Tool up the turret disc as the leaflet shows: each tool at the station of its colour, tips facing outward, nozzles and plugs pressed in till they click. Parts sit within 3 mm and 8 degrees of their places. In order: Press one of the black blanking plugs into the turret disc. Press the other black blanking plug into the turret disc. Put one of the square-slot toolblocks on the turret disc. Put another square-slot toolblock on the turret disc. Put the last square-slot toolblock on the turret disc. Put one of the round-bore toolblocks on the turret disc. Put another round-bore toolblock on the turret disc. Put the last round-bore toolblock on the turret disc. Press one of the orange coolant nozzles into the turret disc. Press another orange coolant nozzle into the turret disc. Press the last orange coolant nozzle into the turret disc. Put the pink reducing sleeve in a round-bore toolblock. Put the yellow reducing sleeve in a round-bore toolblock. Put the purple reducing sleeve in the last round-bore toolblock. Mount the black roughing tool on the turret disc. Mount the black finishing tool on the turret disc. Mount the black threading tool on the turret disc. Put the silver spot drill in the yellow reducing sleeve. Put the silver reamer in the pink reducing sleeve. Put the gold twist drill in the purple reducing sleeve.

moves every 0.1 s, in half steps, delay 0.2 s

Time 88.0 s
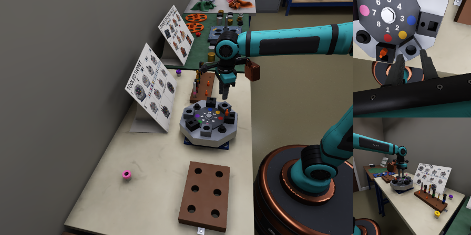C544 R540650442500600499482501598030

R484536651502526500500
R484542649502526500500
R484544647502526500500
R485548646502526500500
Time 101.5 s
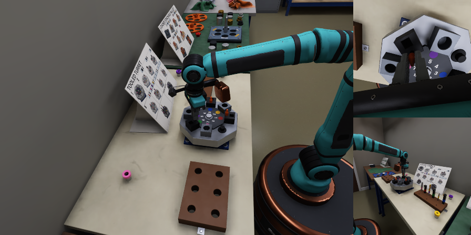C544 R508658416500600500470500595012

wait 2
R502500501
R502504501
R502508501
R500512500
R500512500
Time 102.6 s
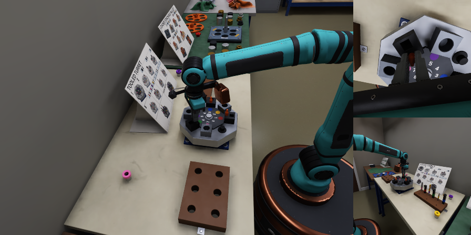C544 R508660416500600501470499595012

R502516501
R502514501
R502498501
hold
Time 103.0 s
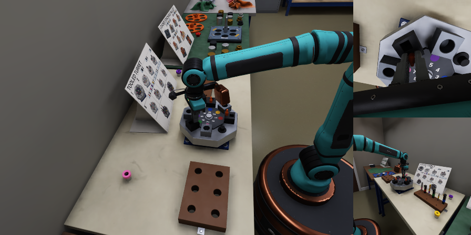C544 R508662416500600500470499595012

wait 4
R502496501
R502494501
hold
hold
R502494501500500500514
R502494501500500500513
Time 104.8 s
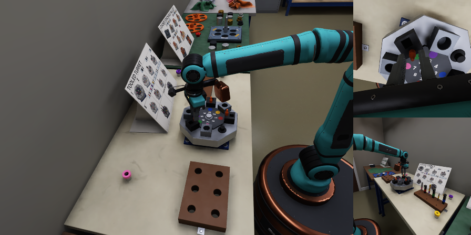C544 R507657416500600500470500595025

R409494435500488500500
R388514420500486500500
R382524415499486502500
R380532411499486502500
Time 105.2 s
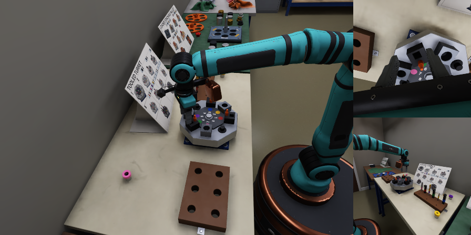C544 R496652408500600501465499594052

R380536413499486502500
R378540413499484502500
R379544414497484501500
R382548414497484501500
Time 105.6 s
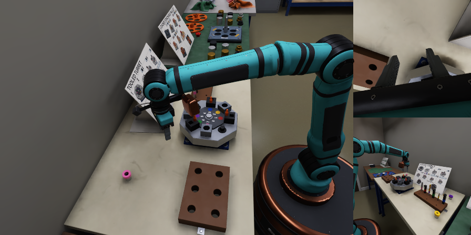C544 R474658393500600501457499590052

R383552417499486502500
R385554419499486502500
R395556426499488502500
R412554437499488502500
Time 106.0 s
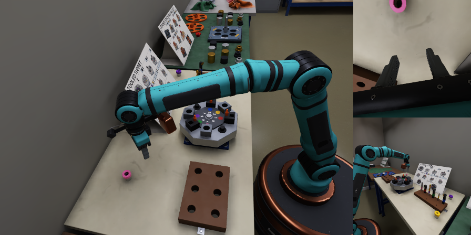C544 R453667377500600501449500586052

R438548456499492502500
R464538474
R485526490
hold
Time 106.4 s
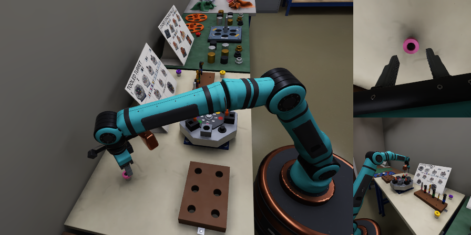C544 R438677367501600501444500583052

hold
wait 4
R502496504
hold
hold
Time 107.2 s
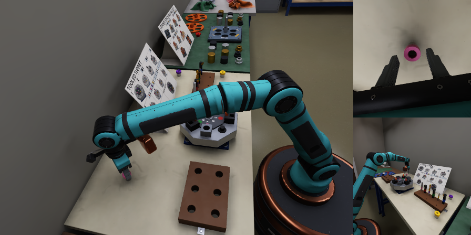C544 R437679366500600500444500583052

hold
R504512501
R504524501
R504528501
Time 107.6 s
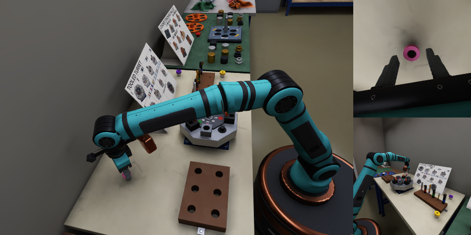C544 R437679366500600500444500583052

R502520501500500500470
R503510502
hold
hold
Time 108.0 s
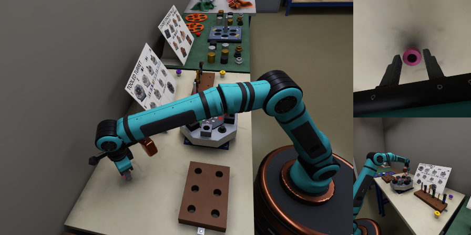C544 R437684366500600500444500583033

R503498502
R507488505
R514474507
R543452519500504500500
R572438532500508500500
R601428546500510500500
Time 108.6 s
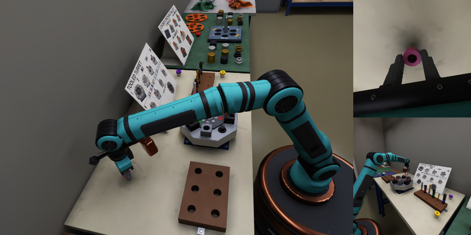C544 R438683367500600500444500583033

R615428554500512500500
R622432558500512500500
R625436559500512500500
R627440560500514500500
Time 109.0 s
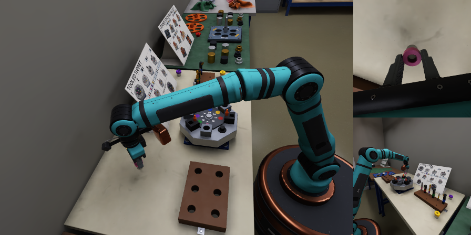C544 R456671375500600500449500586033

R627442559501514498500
R628444561501514498500
R628446562501514498500
R630448562500512500500
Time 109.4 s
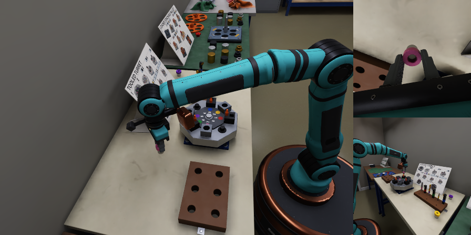C544 R475662384499600500455500590033

R631452561500512500500
R628460561500514500500
R621468558501514498500
R604484548501512498500
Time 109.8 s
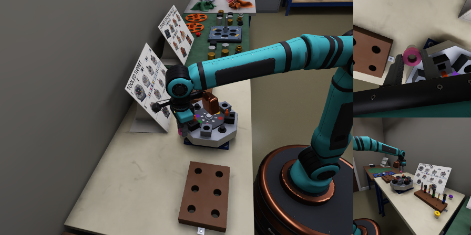C544 R497653394499600500463500593033

R580500537501508498500
R547516522
R522522511
R508516502
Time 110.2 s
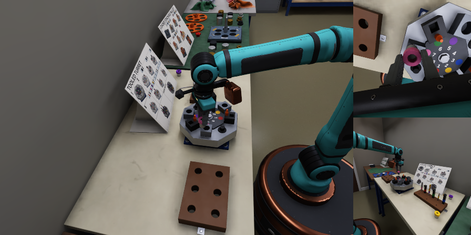C544 R516650403500600500470500595033

hold
hold
hold
R502498501
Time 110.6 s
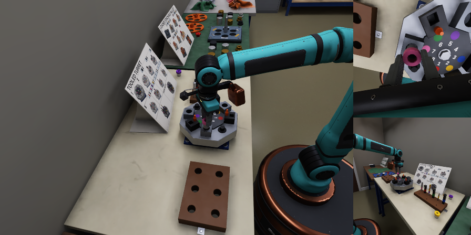C544 R519654404500600500470500595033

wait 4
R501498498
hold
hold
R502498501
hold
R504500501
R504504501
R504508501
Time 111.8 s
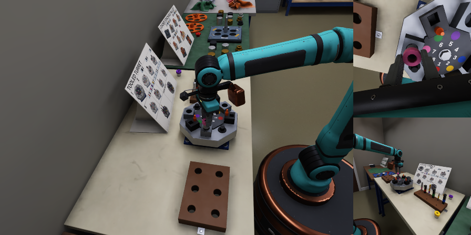C544 R519654404500600500470500595033

R502510501
R502510501
R502510501
R502508501
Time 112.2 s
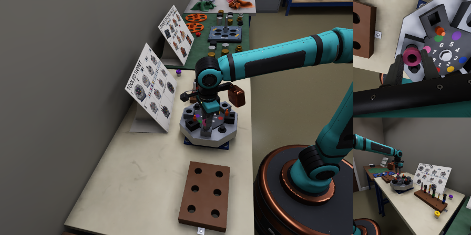C544 R519655404500600500470500595033

R502508501
R502510501
R502510501
R503510499
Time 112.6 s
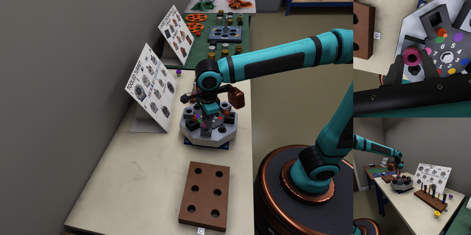C544 R519658404500600500470500595033

R503510499
R502510501
R502510501
R502508501
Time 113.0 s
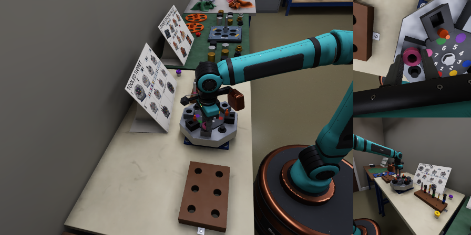C544 R519660404500600500470500595033

hold
hold
R502498501
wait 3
R502498501500500500514
R502498501500500500512
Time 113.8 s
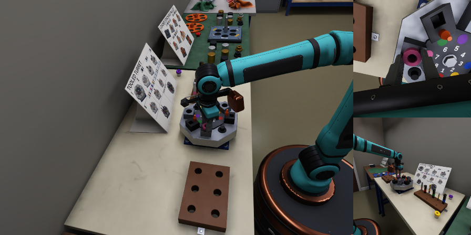C544 R519661404500600500470500595033

hold
hold
hold
R502484501
R503466503500500500507
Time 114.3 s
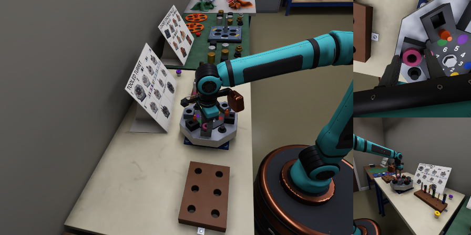C544 R519662405500600500470500595045

R509444526500502500500
R518430558
R531438597500504500500
R539456627500506500500
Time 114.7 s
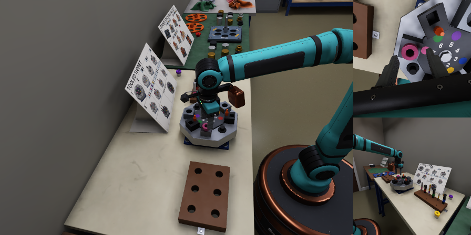C544 R520655407500600500471500596052

R542480644500508500500
R544494650502508501500
R545508652502508501500
R547514651502508501500
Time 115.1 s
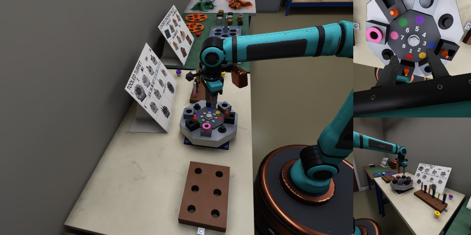C544 R526648429500600499474501597052

R546520652502508500500
R546524651502508499500
R546528650502508498500
R545532649502508498500
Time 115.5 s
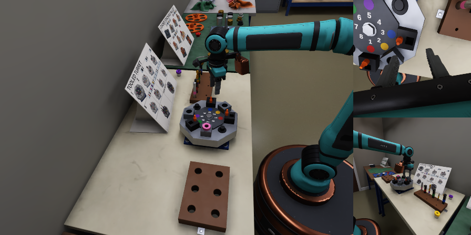C544 R533651455499600499478501598052

R545534648502508500500
R545536649502508500500
R542540648
R544542647502506498500
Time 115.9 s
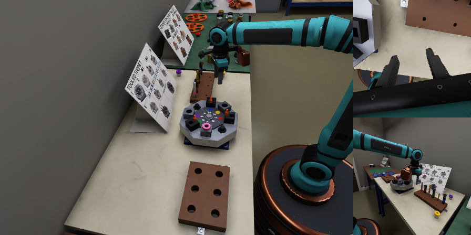C544 R541657482500600499483501599052

R543544647502508498500
R544546647504508499500
R542548643504508499500
R541552638502508500500
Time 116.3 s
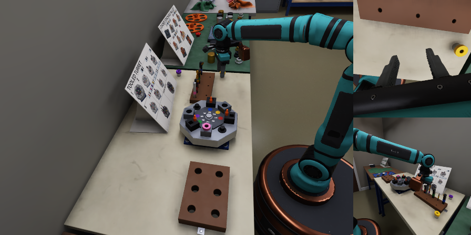C544 R548664508500600499487501599052

R538550623502506500500
R531550604502506500500
R522542568
R513536537
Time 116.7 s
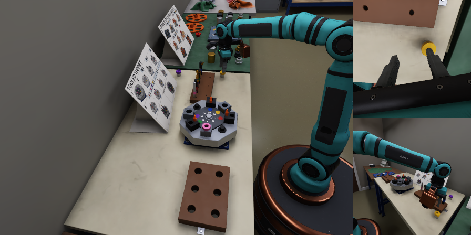C544 R555673531499600499491501600052

R507522515
hold
hold
R500498498
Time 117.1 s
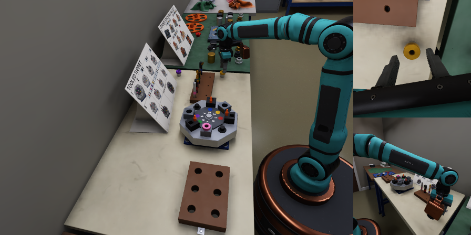C544 R557679539500600500492500600052

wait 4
R500496496
hold
hold
hold
R500510498
